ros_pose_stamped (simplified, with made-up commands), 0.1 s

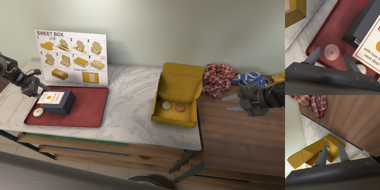R 512 -282 181, 34 39 -85, -66 -54 -51, 34. L 502 658 24, 16 -30 -94, -87 -49 1, 74. Base. Head 11 53. Camera 124 14 671, 59 11 -80, 19 -98 0
right_pose: {position: {x: 0.5116, y: -0.2821, z: 0.1806}, orientation: {x: -0.875, y: 0.402, z: -0.075, w: 0.260}}
right_gripper: {position: 0.0338}
left_pose: {position: {x: 0.5020, y: 0.6580, z: 0.0238}, orientation: {x: 0.851, y: -0.496, z: 0.147, w: 0.089}}
left_gripper: {position: 0.0742}
base: {forward: 0.0000, left: 0.0000, turn_left: 0.000}
head: {pan: 0.190, tilt: 0.923}

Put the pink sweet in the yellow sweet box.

right_pose: {position: {x: 0.5113, y: -0.2822, z: 0.1807}, orientation: {x: -0.875, y: 0.402, z: -0.075, w: 0.260}}
left_pose: {position: {x: 0.5021, y: 0.6581, z: 0.0236}, orientation: {x: 0.851, y: -0.496, z: 0.148, w: 0.087}}
base: {forward: 0.0001, left: 0.0000, turn_left: 0.000}
